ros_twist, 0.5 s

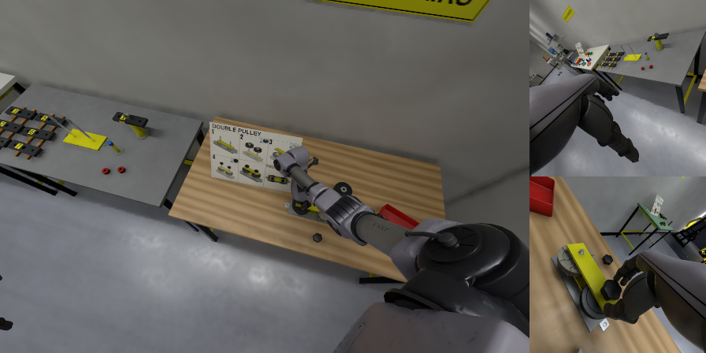R 337 -393 973, 0 0 -100, -87 49 0, 47, tips 19 19 123, 24 81 125, 5 81 125, -12 42 58, -28 39 53. L 592 425 1312, 0 0 -100, -100 0 0, 96, tips 15 12 123, 26 -105 124, 5 -106 125, -16 -106 122, -40 -102 103. Base. Camera 205 -43 1883, 32 -30 -90, -69 -73 0

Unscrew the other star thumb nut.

right_twist: {linear: {x: 0.001, y: 0.000, z: -0.002}, angular: {x: -0.01, y: -0.01, z: -2.13}}
right_gripper: {position: 0.050}
right_thumb: {thumb_x: -0.003, thumb_y: -0.001, thumb_z: 0.001}
right_index: {index_x: 0.001, index_y: -0.005, index_z: 0.000}
right_middle: {middle_x: 0.000, middle_y: -0.007, middle_z: 0.000}
right_ring: {ring_x: 0.001, ring_y: -0.002, ring_z: 0.010}
right_little: {little_x: 0.000, little_y: -0.001, little_z: 0.008}
left_twist: {linear: {x: 0.000, y: 0.000, z: 0.000}, angular: {x: 0.00, y: 0.00, z: 0.00}}
left_gripper: {position: 0.096}
left_thumb: {thumb_x: 0.000, thumb_y: 0.000, thumb_z: 0.000}
left_index: {index_x: 0.000, index_y: 0.000, index_z: 0.000}
left_middle: {middle_x: 0.000, middle_y: 0.000, middle_z: 0.000}
left_ring: {ring_x: 0.000, ring_y: 0.000, ring_z: 0.000}
left_little: {little_x: 0.000, little_y: 0.000, little_z: 0.000}
cmd_vel: {linear: {x: 0.000, y: 0.000}, angular: {z: 0.000}}
